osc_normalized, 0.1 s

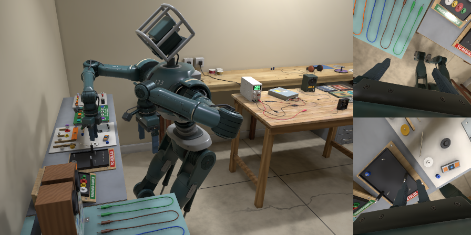R 397 -123 92, 1 0 -100, -64 -77 -1, 24. L 283 289 232, -1 0 -100, 0 -100 0, 110. Base. Camera 647 1144 755, -45 -79 -41, -87 49 0

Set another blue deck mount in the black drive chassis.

[-0.111, -0.076, -0.058, 0.002, -0.007, -0.091, 0.56, 0.000, 0.000, 0.000, 0.000, 0.000, 0.000, -1.00, 0.000, 0.000, 0.000]
